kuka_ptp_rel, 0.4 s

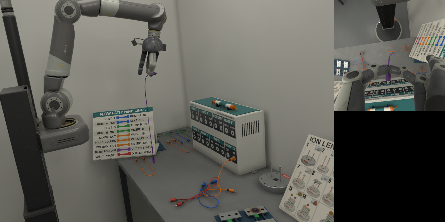R joints 14 11 13 92 -39 113 -117, 491 -23 505, -26 1 -97, 18 98 -4, 0, tips 0 -13 158, 30 103 172, 0 8 160, -30 103 172. Torso joints 960. Base. Camera 2 -1414 689, 36 90 -25, 91 -40 -11

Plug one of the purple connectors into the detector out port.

PTP_REL {A1 -2.09, A2 0.52, A3 2.53, A4 1.12, A5 4.80, A6 -12.53, A7 0.56}
GRIP(0.2)
SET_thumb({thumb_x 0.0, thumb_y 1.3, thumb_z -0.8})
SET_index({index_x 0.0, index_y -4.6, index_z 2.6})
SET_middle({middle_x 0.0, middle_y -1.0, middle_z 0.0})
SET_ring({ring_x 0.0, ring_y -4.5, ring_z 2.6})
